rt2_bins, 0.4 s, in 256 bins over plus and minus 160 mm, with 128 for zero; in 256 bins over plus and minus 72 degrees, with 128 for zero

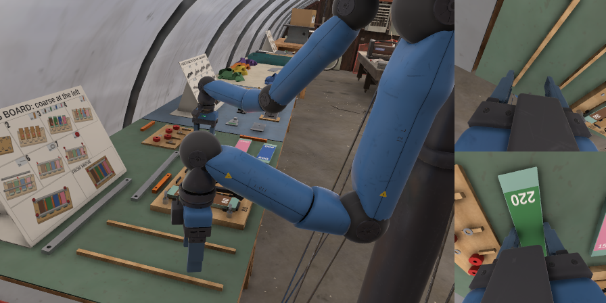R 488 -561 14, 0 0 -100, -99 15 0, 53. L 410 215 64, 1 0 -100, 26 -97 0, 66. Base. Camera 341 789 530, 3 -92 -38, -99 -7 9

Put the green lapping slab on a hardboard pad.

0 128 128 130 128 128 128 137 128 128 128 128 128 128 77 128 128 128
